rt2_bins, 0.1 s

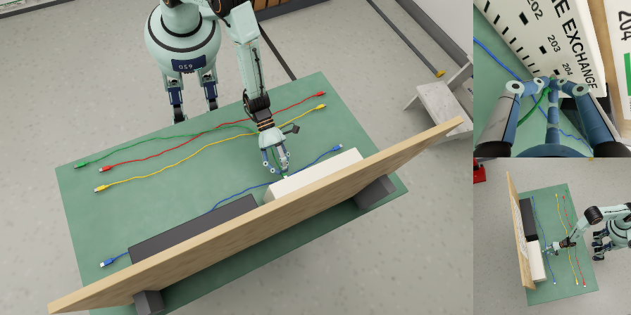R 639 236 86, 88 19 -43, 39 -80 45, 4, tips 0 -13 146, 2 1 144, -12 9 145. Base. Camera 972 -43 1018, -40 13 -91, 22 97 4

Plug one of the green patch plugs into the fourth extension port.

0 130 128 128 128 128 128 255 128 128 128 128 128 128 128 128 128 128 128 128
